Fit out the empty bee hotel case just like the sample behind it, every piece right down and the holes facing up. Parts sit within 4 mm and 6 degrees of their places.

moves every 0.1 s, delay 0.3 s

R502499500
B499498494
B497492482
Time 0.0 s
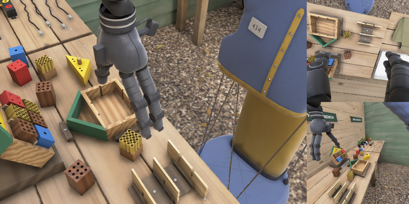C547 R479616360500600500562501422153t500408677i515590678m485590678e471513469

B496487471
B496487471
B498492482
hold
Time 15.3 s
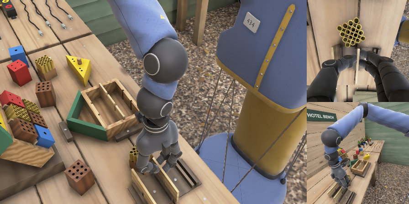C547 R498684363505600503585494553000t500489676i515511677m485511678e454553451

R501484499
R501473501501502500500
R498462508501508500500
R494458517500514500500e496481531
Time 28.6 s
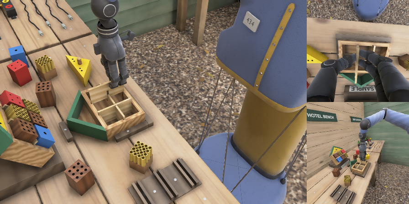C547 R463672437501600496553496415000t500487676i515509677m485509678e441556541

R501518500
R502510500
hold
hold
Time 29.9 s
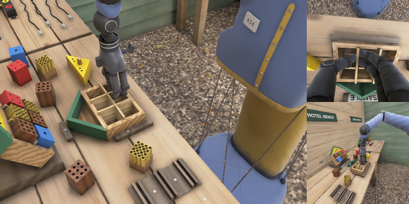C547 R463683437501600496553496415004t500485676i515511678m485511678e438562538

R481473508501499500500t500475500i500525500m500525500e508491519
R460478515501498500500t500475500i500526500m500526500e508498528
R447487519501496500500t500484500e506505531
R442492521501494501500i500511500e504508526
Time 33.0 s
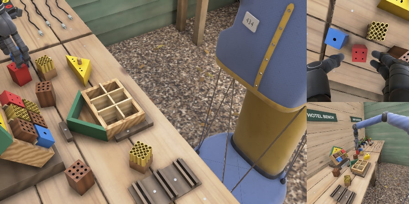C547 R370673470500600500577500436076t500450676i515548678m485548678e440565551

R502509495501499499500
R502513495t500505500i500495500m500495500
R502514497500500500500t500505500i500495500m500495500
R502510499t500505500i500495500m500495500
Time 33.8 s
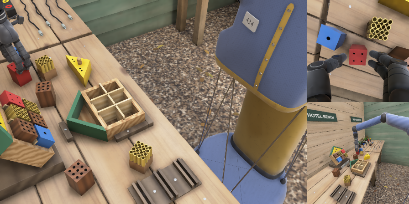C547 R370679469500600501577500436061t500458677i515541678m485541678e439566549

Rt500505500i500495500m500495500
Rt500505500i500495500m500494500
Rt500501500i500499500m500499500
R501497500t500506499i500496499m500496499
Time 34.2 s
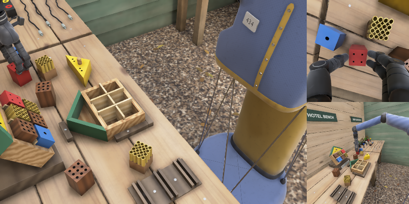C547 R370680468500600501577500436050t500463677i515536678m485536678e438567549

R501493499t500511497i500492498m500492498
R503483499t500515496i500489497m500489497
R507472497
R519462492500503500500t500515496i500489497m500488497e507484502
R532457485500505500500i500489498e509481503
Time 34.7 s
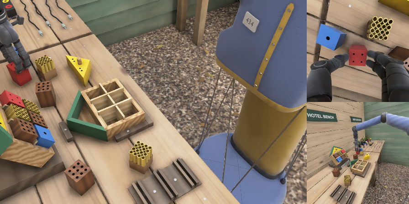C547 R370679468500600500577500436047t500465677i515534678m485534678e438567549

R545464480500506500500e508484504
R553475477500507500500
R558484475501508499500e505489501
R559490474500508499500e507482495
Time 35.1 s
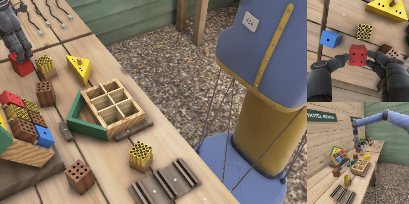C547 R379664464500600500574500433047t500465676i515534678m485534678e442560551

R560494473500507499500e506484494
R561497474500507499500e502492493
R561499474500507499500e499497491
R560499474500507499500e498497489
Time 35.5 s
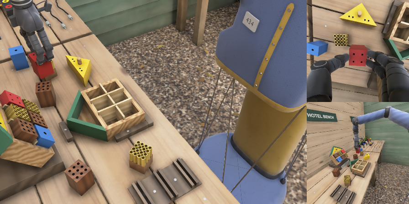C547 R402658454499600500566501425047t500465676i515534678m485534678e445553552

R560499474500507498500e497497486
R557499475499506498500e497497484
R547501480499504499500e497498486
R535501486e497500489
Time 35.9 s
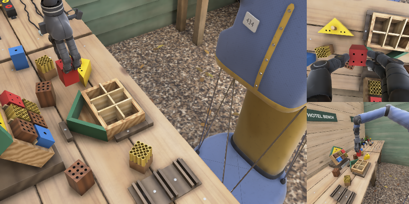C547 R427658444499600501558502418047t500465676i515534678m485534678e446549548

R522502491e497503493
R511502495e498503497
R505501497
R503499499500500499500
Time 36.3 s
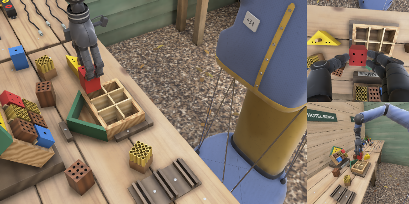C547 R445659437499600501553501415047t500465676i515534678m485534678e446547541

hold
hold
hold
hold
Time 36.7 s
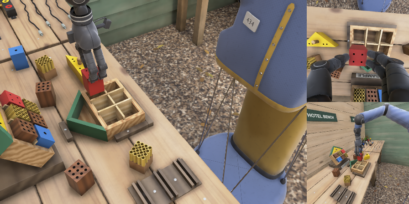C547 R446660436500600501553500415047t500465676i515534678m485534678e445547540

hold
R502500498
R502501498
R502504498
R502507499
R501509500
R501510500
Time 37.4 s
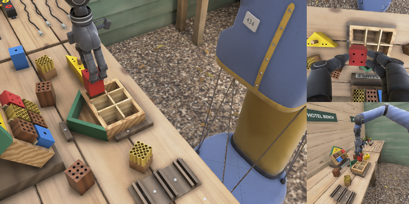C547 R446660435500600501553500415047t500465676i515534678m485534678e445547539

R502512500
R502514500
R501518500
R501522500e494512496
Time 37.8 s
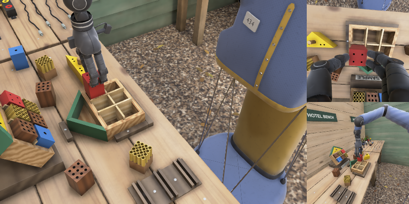C547 R446664435500600501553500415047t500465676i515534678m485534678e443549539

R502521500e495511496
R502517500e495510497
R502509500
hold
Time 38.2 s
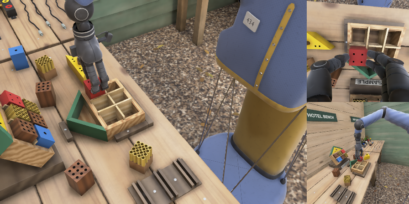C547 R446672435500600501553500415047t500465676i515534678m485534678e441553537

hold
hold
R501499500t500511497i500491498m500491498
R501500500t500504499i500497499m500497499
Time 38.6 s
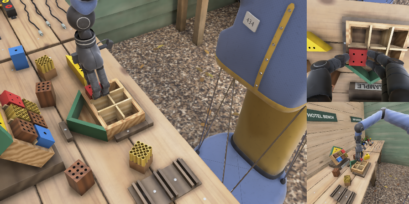C547 R446678435500600501553500415047t500465676i515534678m485534678e440556536

Rt500499500i500501500m500501500
Rt500498500i500502500m500502500
R502497499t500497500i500503500m500503500
R501495500t500496500i500504500m500504500
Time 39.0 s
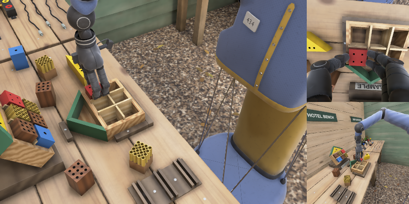C547 R446678435500600500553500415047t500465676i515534678m485534678e440556536

R499487501t500488500i500512500m500512500
R494481505t500488500i500512500m500512500
R480482516500499500500
R466489529501497500500e506504531
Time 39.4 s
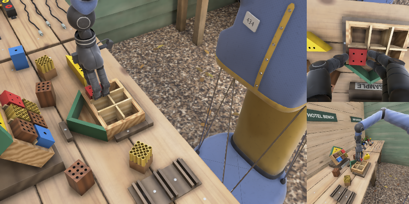C547 R446677435500600500553500415054t500461677i515537678m485537678e440556536

R457494536500495500500e507507535
R455496537500493500500e507508534
R455497537500493501500e506510531
R455498537501494501500e505510527
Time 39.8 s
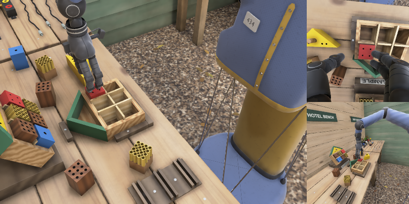C547 R438671442501600500555500417076t500450677i515548678m485548678e442555545

R454499537501494501500e504510522
R455499537501493501500e504509520
R457499535500494501500e504509518
R461500533500495501500e503508514
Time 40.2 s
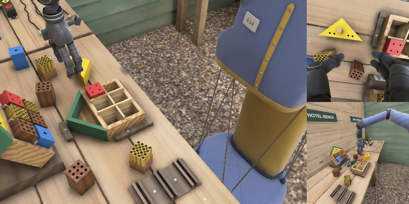C547 R418670457501600500563499422077t500450677i515549678m485549678e445558559

R469501526501497502500
R480502517
R489502508
R496502504
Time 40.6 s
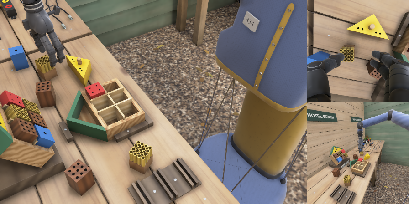C547 R400671472502600499570498428077t500450677i515549678m485549678e447562567

R500501501
R501500500
hold
hold
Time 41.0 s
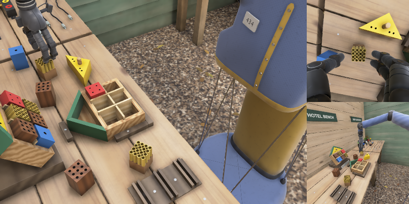C547 R393672477500600500570500429077t500450677i515549678m485549678e447563568

hold
R501504498500499500500t500505500i500495500m500495500
R501509496500498500500
R501513495t500505500i500495500m500495500
R501514496t500505500i500495500m500495500
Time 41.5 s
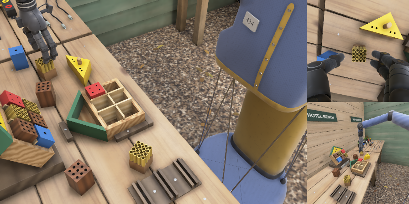C547 R393673477500600500570500429077t500450677i515549678m485549678e447563568

R501512498t500505500i500495500m500495500
R501507499t500505500i500495500m500495500
Rt500505500i500495500m500495500
R502500500t500505500i500495500m500495500
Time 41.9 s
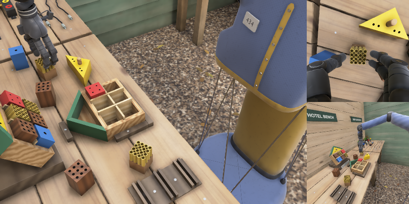C547 R393679476500600500571500430065t500456677i515543678m485543678e446566566

Rt500505500i500495500m500495500e500499499
Rt500505500i500495500m500495500
Rt500505500i500495500m500494500
Rt500501500i500499500m500499500
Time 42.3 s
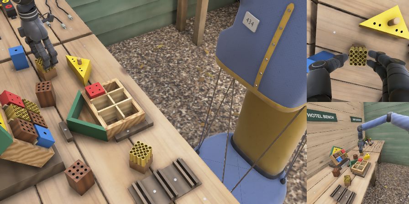C547 R393681476500600500571500430053t500462677i515537678m485537678e445567566

R501496500t500506499i500496499m500496499
R501492499t500511497i500492498m500492498
R502483499t500515496i500489497m500489497
R505474498
R514463494500502500500t500515496i500488497m500488497
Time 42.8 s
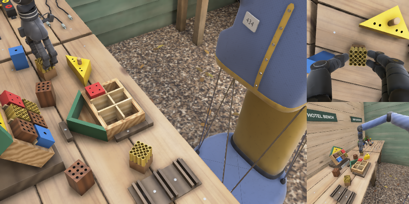C547 R393681476500600500571500430049t500464677i515535678m485535679e445566566

R524457488500504500500e507483500
R537459482500505500500e508480498
R546469477500505500500
R551480475500505499500
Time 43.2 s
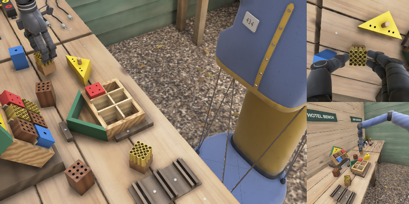C547 R395671475500600500571500429047t500465676i515534678m485534678e447563567

R553488474500506499500e500492491
R555494473500506499500e499492488
R556497472500506499500e497493485
R557498472500506499500e496493483
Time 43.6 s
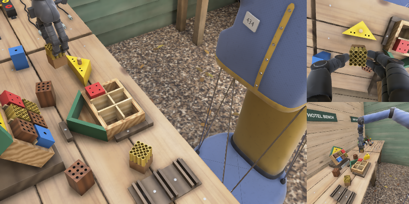C547 R412658466499600500565500424047t500465676i515534678m485534678e450556567

R557499472500506499500e496492481
R554500474500505498500e496493480
R550500476499504498500e496494480
R540500481e497496484
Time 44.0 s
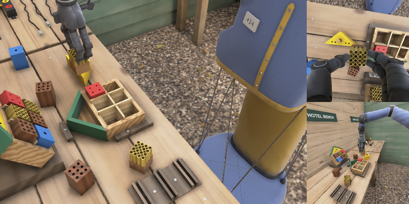C547 R435657455499600500558501419047t500465676i515534678m485534678e450551560

R529501486
R517502492
R509501495
R505501498
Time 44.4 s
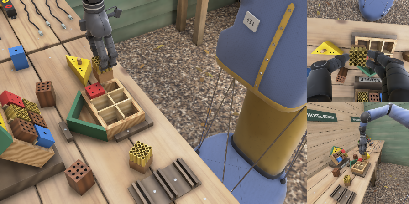C547 R455657446499600500554501416047t500465676i515534678m485534678e449546550

hold
hold
hold
hold
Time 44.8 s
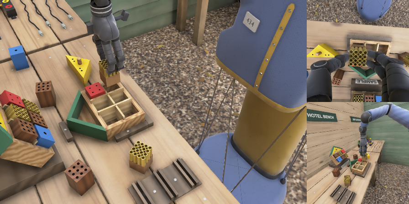C547 R459658444500600500553500416047t500465676i515534678m485534678e448546548

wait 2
R501501499
R501504498501501501500
R501507498
R501509499
R501510500
